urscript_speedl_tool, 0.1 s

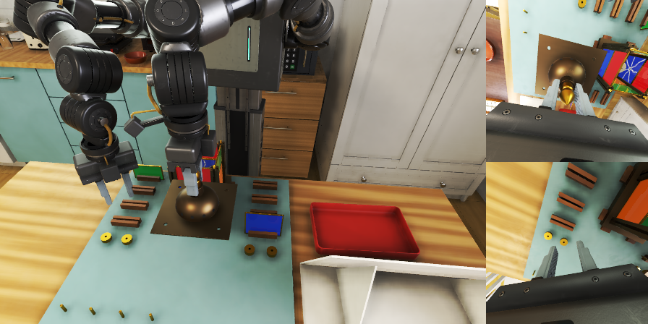R -281 471 462, 0 100 0, 86 0 51, 37. L -90 376 402, 0 100 0, 9 0 100, 29. Base. Camera 610, 0 63 78, 100 -1 0

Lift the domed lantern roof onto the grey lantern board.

speedl(in_tool([0.056, 0.026, 0.003, 0.01, 0.00, 0.70]), a=5) # right
rq_move(182) # right
speedl(in_tool([0.000, 0.001, 0.229, 0.00, 0.00, 0.00]), a=5) # left
rq_move(255) # left
set_base([0.000, 0.000, 0.00])
